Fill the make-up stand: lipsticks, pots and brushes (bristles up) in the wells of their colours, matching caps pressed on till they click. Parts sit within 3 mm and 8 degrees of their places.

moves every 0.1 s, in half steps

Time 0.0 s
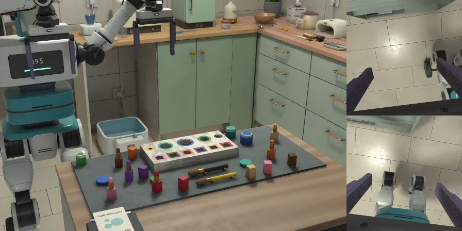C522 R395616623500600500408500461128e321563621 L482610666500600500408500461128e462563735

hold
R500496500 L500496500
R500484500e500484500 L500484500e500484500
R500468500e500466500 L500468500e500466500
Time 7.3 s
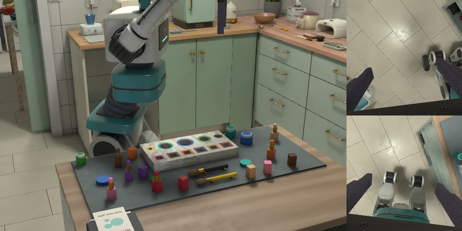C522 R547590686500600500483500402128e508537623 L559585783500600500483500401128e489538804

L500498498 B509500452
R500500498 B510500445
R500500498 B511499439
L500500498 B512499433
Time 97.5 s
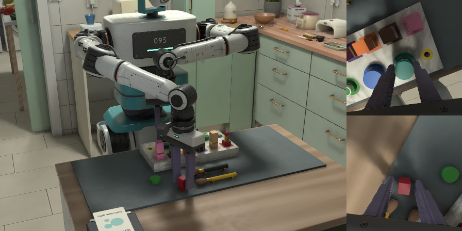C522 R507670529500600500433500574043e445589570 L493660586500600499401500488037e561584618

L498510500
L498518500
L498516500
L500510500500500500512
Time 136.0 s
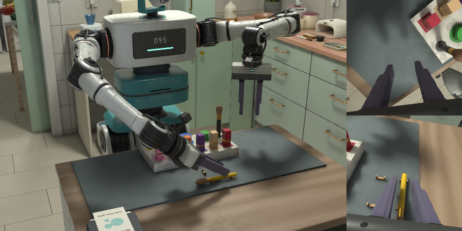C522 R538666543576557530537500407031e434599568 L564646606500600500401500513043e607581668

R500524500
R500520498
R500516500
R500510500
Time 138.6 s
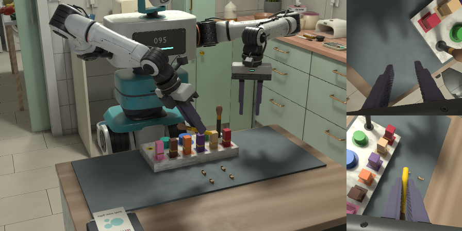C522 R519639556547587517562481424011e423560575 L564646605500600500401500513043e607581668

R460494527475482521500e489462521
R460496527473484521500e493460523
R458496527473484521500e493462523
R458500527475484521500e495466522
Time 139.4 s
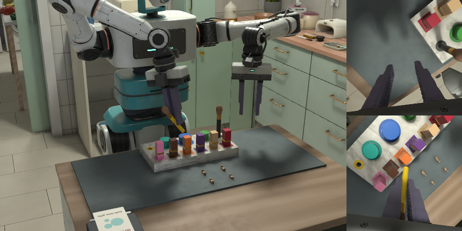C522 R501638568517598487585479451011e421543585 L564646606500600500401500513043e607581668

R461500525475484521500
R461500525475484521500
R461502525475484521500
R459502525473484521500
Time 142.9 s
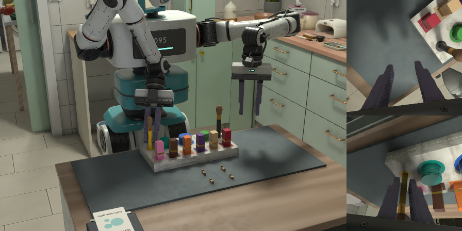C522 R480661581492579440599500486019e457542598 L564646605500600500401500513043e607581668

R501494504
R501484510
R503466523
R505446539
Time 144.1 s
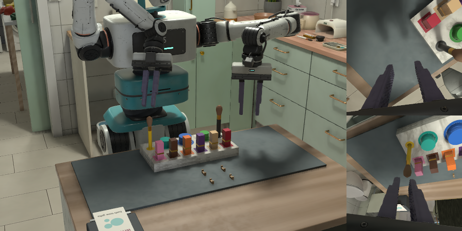C522 R479630583492579440599500486019e430530601 L564646605500600500401500513043e607581668

R484514419
R487526440
R492530465
R498524486
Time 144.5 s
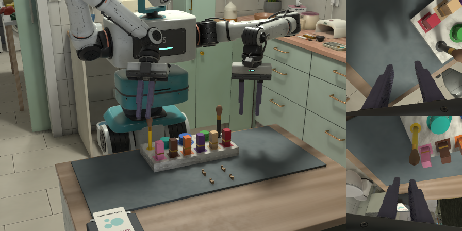C522 R476635569492580440599500486019e425534595 L564646605500600500401500513043e607581668

R500516496
hold
hold
hold
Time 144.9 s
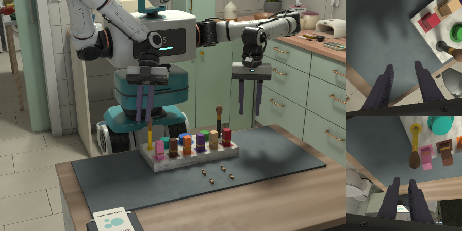C522 R476637569492579440599500486019e426535594 L564646606500600500401500513043e607581668

R488492497
R473484489500500500540
R454472480500500500540
R440464476500500500540e398518493
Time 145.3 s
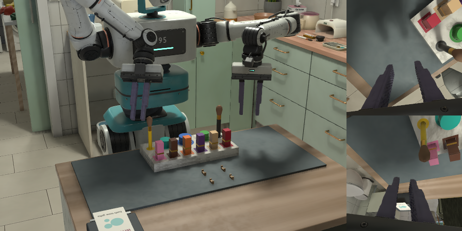C522 R470634567492579439599500486032e417534595 L564646605500600500401500513043e607581668

R435462474500500500529e381540481
R437464472e387552484
R450472478e415550489
R466480486e444540493
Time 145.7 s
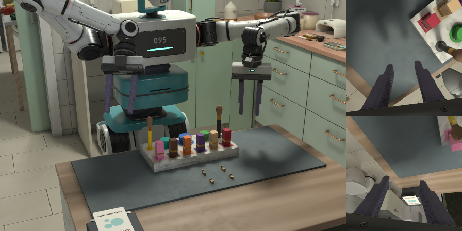C522 R457626561492579440599499487061e393544592 L564646605500600500401500513043e607581668

R483488492e474522497
hold
hold
hold
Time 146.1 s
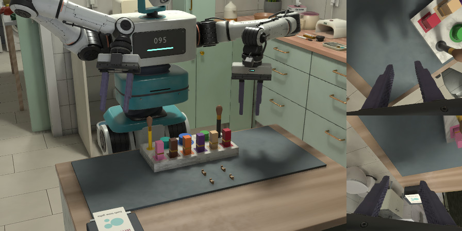C522 R455624560492579440599500486061e390547592 L564646606500600500401500513043e607581668

hold
hold
hold
hold
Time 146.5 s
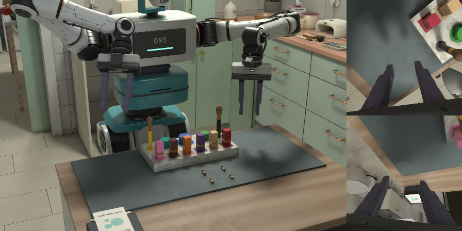C522 R455625560492579439599500486061e390547592 L564646606500600500401500513043e607581668

hold
hold
hold
hold
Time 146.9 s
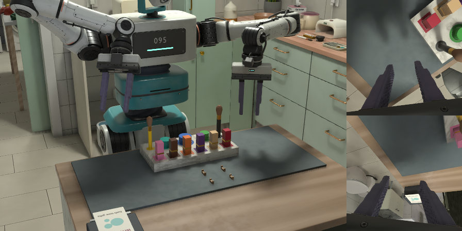C522 R455625560492579439599500486061e390547592 L564646606500600500401500513043e607581668

done
